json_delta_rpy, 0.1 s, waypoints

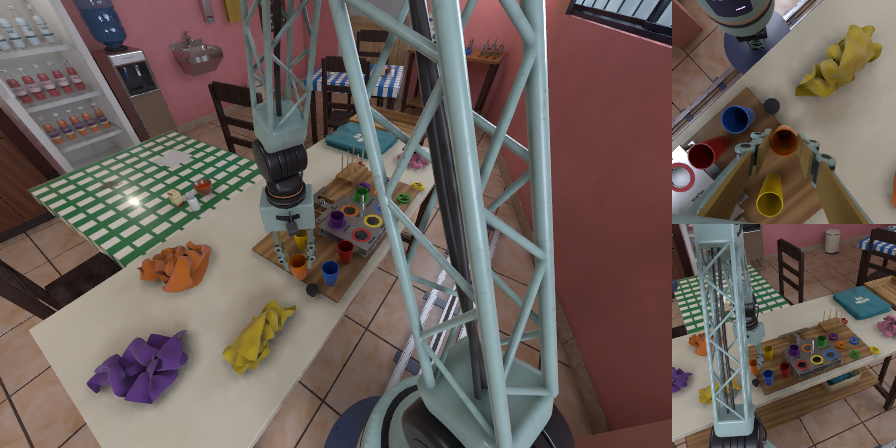R 527 109 97, 0 0 -100, 28 96 0, 49. Base. Head -22 44. Camera 56 179 700, 66 -27 -70, -38 -93 0

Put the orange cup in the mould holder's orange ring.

{"arm": {"position": {"x": 8.1, "y": -9.4, "z": 53.3}, "grip": 0.22}, "base": {"forward": 0.1, "left": 0.0, "turn_left": 0.0}, "head": {"pan": 1.0, "tilt": 0.1}}
